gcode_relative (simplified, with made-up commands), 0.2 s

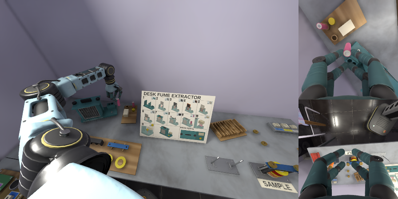R 432 -496 323, 0 0 -100, -41 91 0, 15, tips 19 -16 131, 19 16 131, -19 16 131, -19 -15 131. L 417 568 147, 0 -1 -100, -100 -4 0, 12, tips 19 12 131, 19 -17 131, -19 -6 130, -19 5 130. Base. Head 36 42. Camera 121 50 626, 60 44 -67, 59 -81 0

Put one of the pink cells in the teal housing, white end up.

T1 G91 G1 X0.0 Y0.0 Z0.0 A0.0 B0.0 C0.0 S15.4
T2 G91 G1 X-6.0 Y10.2 Z4.1 A-0.2 B-0.5 C-18.3 S0.0
